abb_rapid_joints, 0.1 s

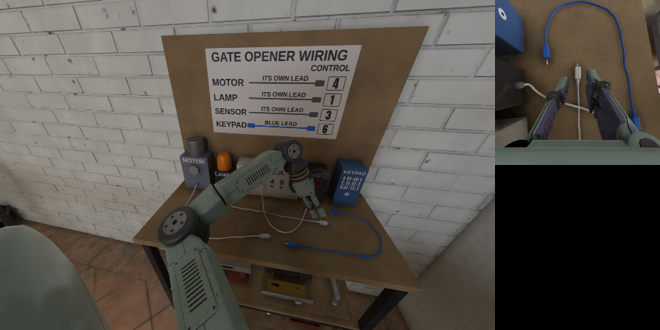R joints -73 87 69 99 68 88 42, 725 106 67, 18 -49 -85, -94 -34 0, 28. Torso joints 575. Base. Head 36 29. Camera 230 53 490, 71 51 -49, 58 -81 0
MoveAbsJ [-73.3,87.4,69.4,98.6,67.9,87.7,41.7], vmax, fine, tool0;
g_MoveTo 28.1;
Set_torso [574.5];
Set_base [0.0,0.0,0.0];
Set_head [35.8,29.5];

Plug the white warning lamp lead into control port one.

MoveAbsJ [-72.8,86.3,70.8,99.8,69.4,86.0,41.0], vmax, fine, tool0;
Set_base [0.2,0.1,0.0];
Set_head [35.6,29.5];
